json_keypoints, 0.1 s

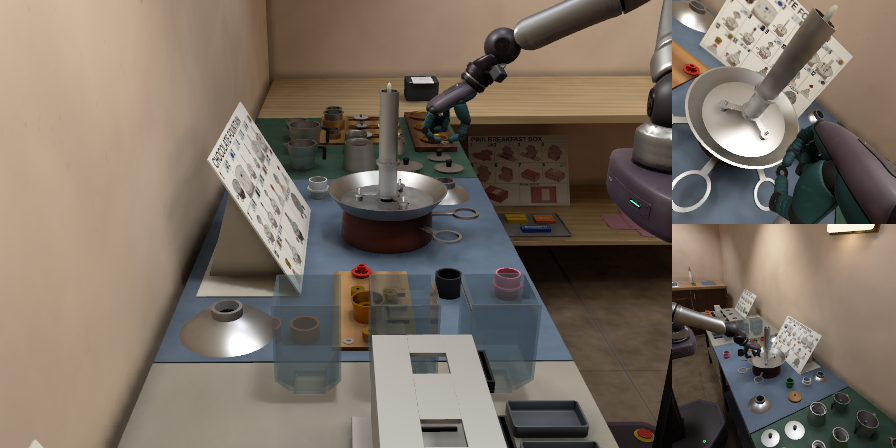R 415 -315 184, 1 0 -100, 100 1 1, 5, tips 18 32 107, 18 60 109, 7 44 69, -10 41 61, -21 40 55. Base. Camera 658 1208 642, 0 -92 -39, -100 1 -1
{"arm": {"points": [413.4, -315.8, 304.0, 402.3, -315.3, 183.9, 427.0, -315.1, 184.1], "thumb": [17.9, 31.9, 106.8], "index": [18.0, 59.6, 108.5], "middle": [6.7, 43.6, 68.6], "ring": [-10.0, 41.0, 61.2], "little": [-21.5, 40.2, 55.1]}, "base": [0.0, 0.0, 0.000]}

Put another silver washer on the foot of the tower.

{"arm": {"points": [451.1, -338.8, 302.5, 440.6, -338.4, 182.5, 461.9, -338.6, 182.5], "thumb": [18.4, 33.9, 105.5], "index": [19.1, 56.1, 107.4], "middle": [6.7, 43.6, 68.5], "ring": [-10.1, 41.2, 61.8], "little": [-21.1, 40.3, 55.0]}, "base": [-0.1, -0.2, 0.000]}
